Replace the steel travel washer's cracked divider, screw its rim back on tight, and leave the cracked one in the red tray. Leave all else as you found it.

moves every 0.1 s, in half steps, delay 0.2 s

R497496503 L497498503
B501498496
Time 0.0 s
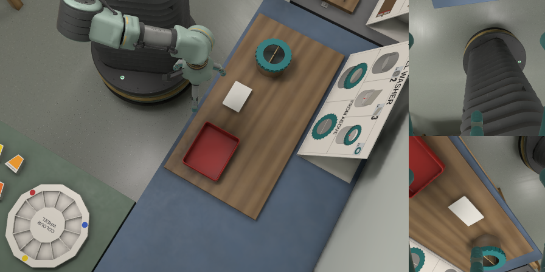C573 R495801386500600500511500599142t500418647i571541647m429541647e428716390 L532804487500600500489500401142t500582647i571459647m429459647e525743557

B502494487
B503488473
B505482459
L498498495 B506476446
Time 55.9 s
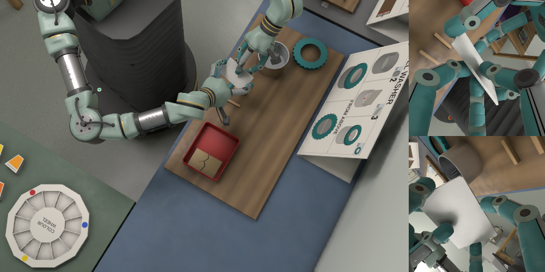C573 R521810391551564558414538534076t500441647i511507647m442531647e421782347 L527802398454576455450435442007t500510647i510494647m490494647e552773494

Lt500501499i495503500
Li495504499
L497498501t500492497i492506495m508505496
R497498501 Lt500480489i479513482m523514484
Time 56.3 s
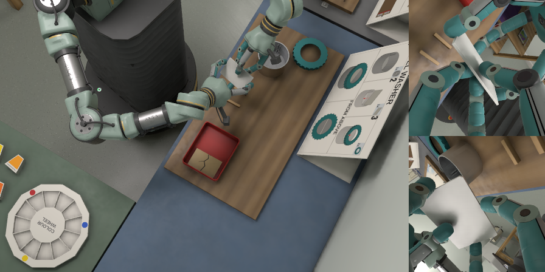C573 R521810391551564558414538534076t500441647i511507647m442531647e421782347 L527802398454576455450435442005t500512647i506495648m490494646e552773494

Lt500470480i469519468m533519471
R497498501t500501500i501500500m503497501 Lt500469477i467521464m533520467
Rt500501500i501500500m501500500 Lt500470478i468520466
Rt500499500i502501500m499501500 Lm532520468
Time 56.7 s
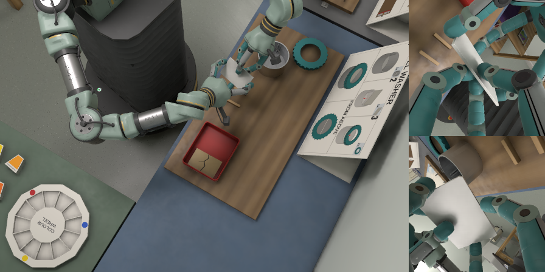C573 R521810391551564558414538534076t500440647i511507647m442531647e421782347 L527802398454576455450435442000t500508646i504496645m494496644e552773493

Rt500497500i502502500m498502500
Rt500496500i504502500m497502500
Rt500493500i510506500m494504500
Rt500486499i524514500m489507500
Rt500482499i536521500
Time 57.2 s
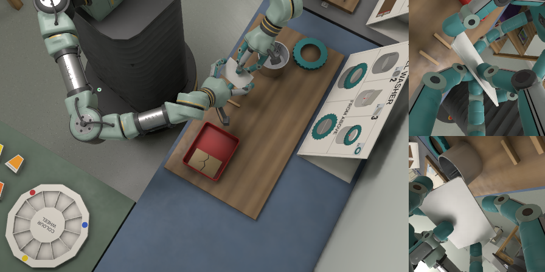C573 R521810391551564558414538534084t500436647i515508647m439533647e421782346 L527802398454576455450435442000t500508646i504496645m495496644e552773494

Rt500488500i543525500m495504500
Rt500494500i535520500
Ri523513498
hold
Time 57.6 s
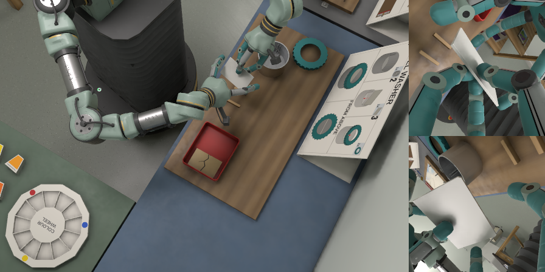C573 R521810391551564558414538534136t500418647i555532649m428540647e421782346 L527802398454576455450435442000t500508646i504496645m495496644e552773494

hold
hold
R491488495
R478472479
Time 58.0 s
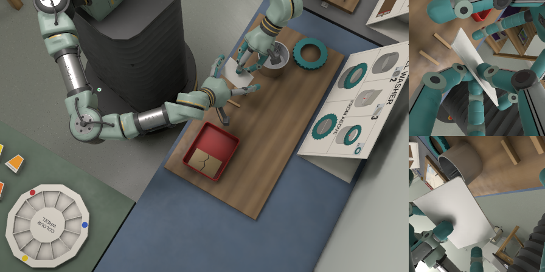C573 R521810391551564558414538534142t500418647i571541647m429541647e421782346 L527802398454576455450435442000t500508646i504496645m495496644e552773494

R457454461497500501500
R432442441494500504500
R408440430488500510500 L502496505506492502500
R391446424481498517500 L510496512518480504500
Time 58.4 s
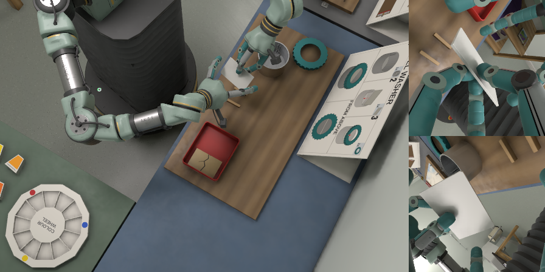C573 R514804384550565557414538533142t500418647i571541647m429541647e417779345 L527802398454576455450435442000t500508646i504496645m495496644e552773494

R383454423477498522500 L525496524534462506500
R379458424475500523500 L539498538550440510500
R382462427475500523500 L551500548562420510500
R390464434477500522500 L557502555569406508500
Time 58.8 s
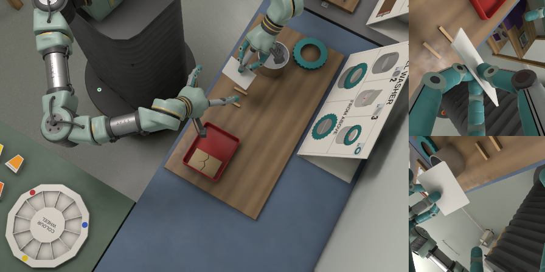C573 R499798373544575550410533529142t500418647i571541647m429541647e404769341 L530802401458581459463443427000t500508646i504496645m495496644e552770494

R407470445480500520500 L560504558569398504500
R428476457484500515500 L562506559566392501500
R451484471488498510500 L564508559561388497500
R471490485 L564512559557384491500
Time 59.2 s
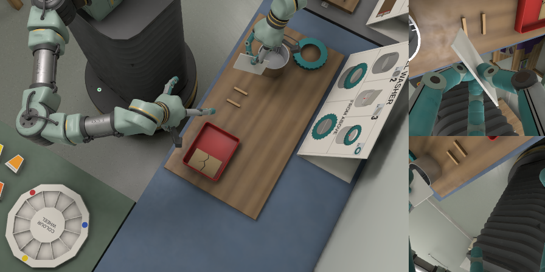C573 R483794363536584540407527526142t500418647i571541647m429541647e393761341 L540804410473592473511475404000t500508646i504496645m495496644e552762495

L562514559552386487500
R496496501499500502500 L557516555544392484500
L549514548534406483500
L538512537525426484500
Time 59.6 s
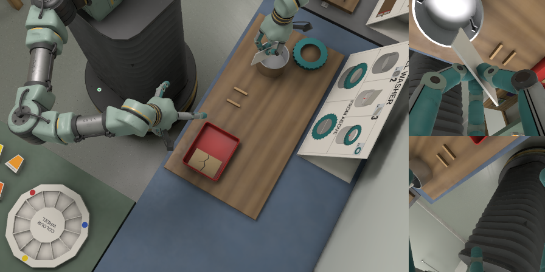C573 R479793361534586538407526525142t500418647i571541647m429541647e391759341 L551807420491599491570500429000t500508646i504496645m495496644e551756495

L525508526516448487500
L513504516510470491500
hold
hold
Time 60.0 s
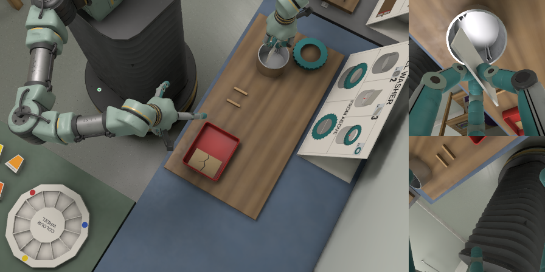C573 R479793361533586538406525525142t500418647i571541647m429541647e391759341 L555808424500600499587500451000t500508646i504496645m495496644e551754495

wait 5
R501498504
hold
hold
hold
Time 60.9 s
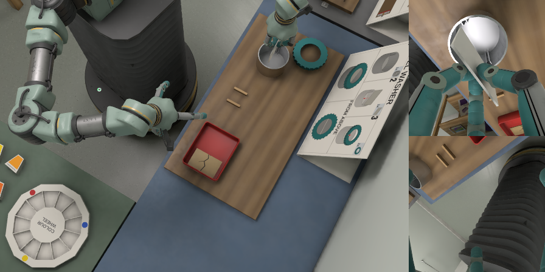C573 R479793361533586538406525525142t500418647i571541647m429541647e391759341 L556808424500600500588500452000t500508646i504496645m495496644e551754495

hold
L501516504500502500500e503522499
Re504492501 L501532504
L502544505499502502500
L501542504497502501500
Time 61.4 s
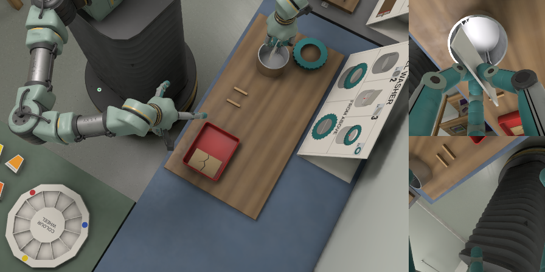C573 R479793361533586538406525525142t500418647i571541647m429541647e391759341 L556809424500600500588500452000t500508646i504496645m495496644e551756495

L501534504
L499528504
L499522502
L499518502
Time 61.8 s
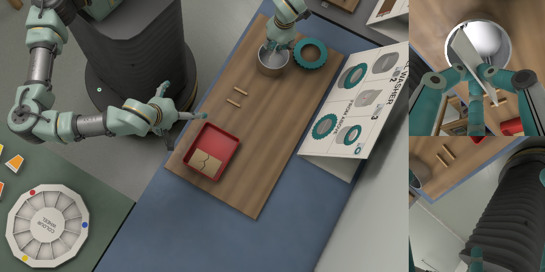C573 R480793361533586538406525525142t500418647i571541647m429541647e391758341 L556816425500600499587500451000t500508646i504496645m495496644e552760496

L499512502
hold
hold
hold
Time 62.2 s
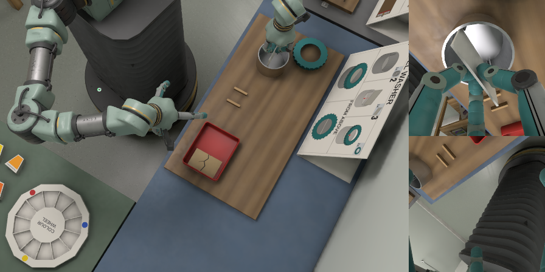C573 R480793361533586538406525525142t500418647i571541647m429541647e391758341 L556819425500600499587500451000t500508646i504496645m495496644e552762496

hold
L497516501
L497534501
L497550503
L499554504
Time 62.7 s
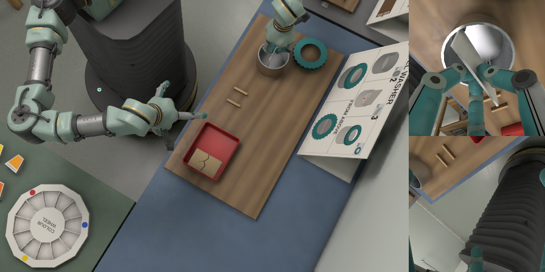C573 R480793361533586538406525525142t500418647i571541647m429541647e391758341 L556820424500600499587500451000t500508646i504496645m495496644e552763496

L499548504
L499538502
L499528502
L499520502
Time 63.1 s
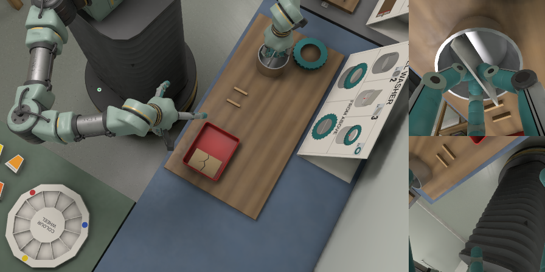C573 R480793361533586538406525525142t500418647i571541647m429541647e391758341 L556829425500600499587500451000t500508646i504496645m495496644e552768496

hold
L499504502
hold
hold
